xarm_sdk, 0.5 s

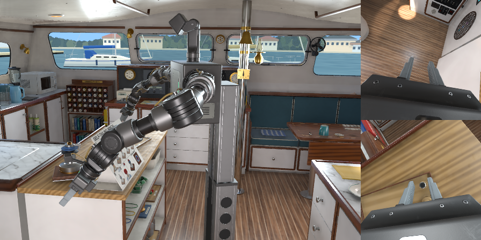R 388 -864 139, 41 -33 -85, -62 -79 0, 35. L 591 499 192, 63 -11 -77, -17 -99 0, 37. Camera 404 1560 707, -18 -96 -23, -98 18 1
right.set_servo_cartesian([388.0, -863.9, 139.3, 179.9, -31.6, -38.1])
right.set_gripper_position(267)
left.set_servo_cartesian([591.4, 498.8, 191.6, -179.9, -40.1, -9.9])
left.set_gripper_position(286)

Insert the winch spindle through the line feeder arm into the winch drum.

right.set_servo_cartesian([388.6, -863.4, 100.2, 179.8, -31.5, -38.0])
left.set_servo_cartesian([591.6, 499.0, 191.4, -179.9, -40.0, -9.8])
